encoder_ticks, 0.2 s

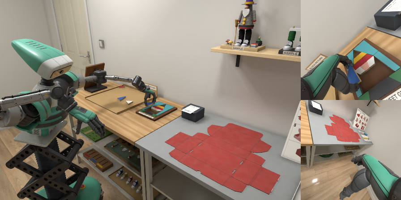R joints 47 117 -11 138 99 -62 44, 404 -290 226, 0 0 -100, 100 0 0, 96, tips 15 -12 123, 21 106 124, 4 106 125, -13 107 122, -28 104 102. L joints 89 62 -77 92 48 -83 76, 612 397 65, -2 1 -100, -71 -71 0, 56, tips 15 -10 124, 26 -79 125, 5 -81 125, -10 -43 56, -22 -42 51. Torso joints 173. Base. Camera 752 -1092 725, -8 92 -39, 100 8 -3
2584,3376,1921,3621,3176,1348,2546,96,15,-12,123,21,106,124,4,106,125,-13,107,122,-28,104,102,3066,2757,1171,3099,2596,1105,2908,56,15,-10,124,26,-79,125,5,-81,125,-10,-43,56,-22,-42,51,173,0,0,2048

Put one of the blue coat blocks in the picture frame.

2584,3376,1920,3620,3177,1348,2545,96,15,-12,123,21,106,124,4,106,125,-13,107,122,-28,104,102,3070,2628,1171,3004,2567,1087,2922,41,15,-20,123,24,-75,125,6,-74,124,-10,-43,56,-21,-41,52,173,0,0,2048
